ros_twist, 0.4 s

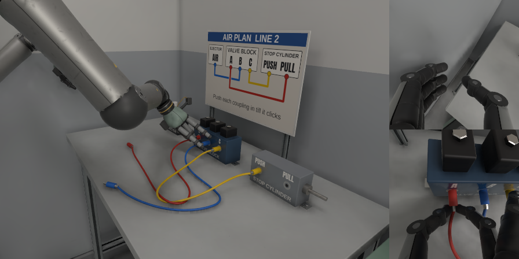R 638 -279 54, 46 -38 -81, -39 -90 20, 3, tips 0 -12 145, 23 94 137, 0 9 146, -23 91 139. L 578 276 213, 63 11 -77, 16 -99 -1, 24, tips 0 22 145, 23 -20 147, 0 -20 147, -23 -20 147. Base. Camera -153 -786 431, 80 50 -34, 53 -85 2

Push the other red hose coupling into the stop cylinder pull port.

right_twist: {linear: {x: 0.019, y: -0.007, z: 0.002}, angular: {x: 0.00, y: 0.00, z: 0.00}}
right_gripper: {position: 0.000}
right_thumb: {thumb_x: 0.000, thumb_y: 0.014, thumb_z: -0.008}
right_index: {index_x: 0.000, index_y: -0.013, index_z: 0.009}
right_middle: {middle_x: 0.000, middle_y: -0.023, middle_z: -0.017}
right_ring: {ring_x: 0.000, ring_y: -0.011, ring_z: 0.007}
left_twist: {linear: {x: -0.001, y: 0.002, z: 0.001}, angular: {x: 0.00, y: 0.00, z: 0.00}}
left_gripper: {position: 0.025}
left_thumb: {thumb_x: 0.000, thumb_y: 0.000, thumb_z: 0.000}
left_index: {index_x: 0.000, index_y: 0.000, index_z: 0.000}
left_middle: {middle_x: 0.000, middle_y: 0.000, middle_z: 0.000}
left_ring: {ring_x: 0.000, ring_y: 0.000, ring_z: 0.000}
cmd_vel: {linear: {x: 0.000, y: 0.000}, angular: {z: 0.000}}
